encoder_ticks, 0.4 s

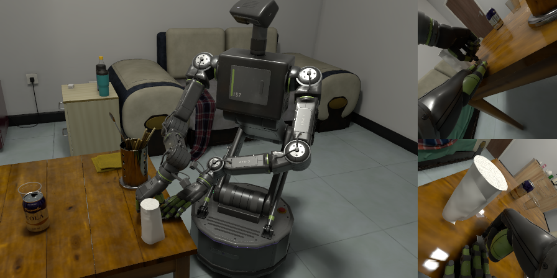R joints 46 6 -39 64 -5 -90 68, 615 -158 581, -4 -5 -100, 76 -64 0, 0, tips 21 44 80, 17 47 124, 6 44 74, -10 40 66, -22 39 60. L joints 51 9 -93 81 -7 -54 78, 511 -92 524, 34 -7 -94, -85 41 -34, 29, tips 55 -104 74, 27 -144 97, 4 -154 102, -18 -145 97, -40 -123 85. Torso joints 196. Camera 1427 360 1323, -84 -33 -43, -39 92 5
2574,2113,1600,2778,1991,1027,2822,0,21,44,80,17,47,124,6,44,74,-10,40,66,-22,39,60,2626,2153,992,2970,1969,1428,2932,29,55,-104,74,27,-144,97,4,-154,102,-18,-145,97,-40,-123,85,196

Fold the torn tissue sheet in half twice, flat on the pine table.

2574,2109,1599,2767,1991,1033,2823,0,21,44,80,17,48,125,6,43,75,-10,40,67,-23,38,60,2618,2149,992,2953,1960,1439,2937,29,55,-104,74,27,-143,97,4,-154,102,-18,-144,98,-40,-123,85,196
